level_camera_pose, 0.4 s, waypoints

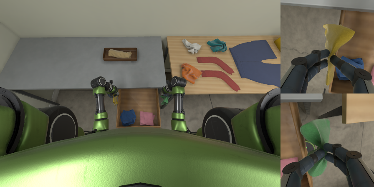R 240 829 305, 28 96 1, 96 -28 3, 0, tips 0 -13 145, 12 1 146, -12 2 146. L -234 831 304, -15 99 -1, 99 15 3, 0, tips 0 14 145, 12 -4 147, -12 -3 147. Base. Head 0 69. Camera 1712, 0 93 36, 100 0 0
R560707326528596501596472503000t500500500i500500500m500500500 L441708326485599499599515503000t500500500i500500500m500500500 B500500500 E500500

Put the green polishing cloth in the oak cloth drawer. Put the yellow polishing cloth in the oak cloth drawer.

Rt500507498i500494497m500496499 L471733328453588499588547502000t500491497i500507497m500507497 E501500
